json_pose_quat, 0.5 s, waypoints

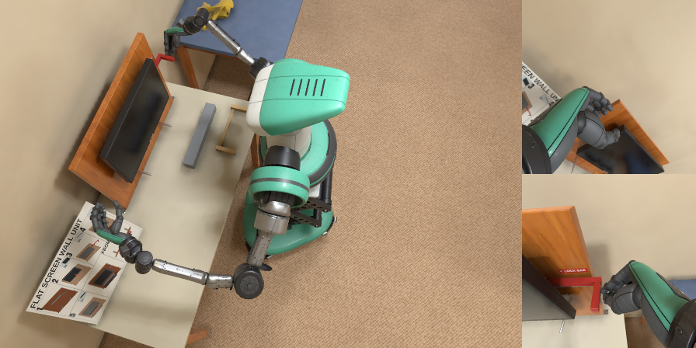R 573 -405 1054, 28 57 -77, 89 -45 0, 0, tips 14 42 122, 22 51 126, 3 50 125, -13 51 122, -27 53 109. L 574 325 1201, 28 -96 4, -96 -27 3, 38, tips 15 -20 124, 21 -73 125, 4 -73 126, -13 -73 122, -27 -75 109. Base. Camera 26 576 2302, 6 -35 -93, -99 -13 -2
{"right": {"position": [0.573, -0.405, 1.054], "rotation": [0.177, -0.801, -0.495, -0.285], "gripper": 0.000, "thumb": [0.014, 0.042, 0.122], "index": [0.022, 0.051, 0.126], "middle": [0.003, 0.050, 0.125], "ring": [-0.013, 0.051, 0.122], "little": [-0.027, 0.053, 0.109]}, "left": {"position": [0.574, 0.325, 1.201], "rotation": [0.444, 0.559, -0.407, 0.570], "gripper": 0.038, "thumb": [0.015, -0.020, 0.124], "index": [0.021, -0.073, 0.125], "middle": [0.004, -0.073, 0.126], "ring": [-0.013, -0.073, 0.122], "little": [-0.027, -0.075, 0.109]}, "base": [0.000, 0.000, 0.000]}

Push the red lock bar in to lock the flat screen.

{"right": {"position": [0.579, -0.370, 1.057], "thumb": [0.014, 0.042, 0.123], "index": [0.022, 0.049, 0.125], "middle": [0.003, 0.049, 0.125]}, "left": {"position": [0.574, 0.326, 1.201], "ring": [-0.013, -0.074, 0.122]}}
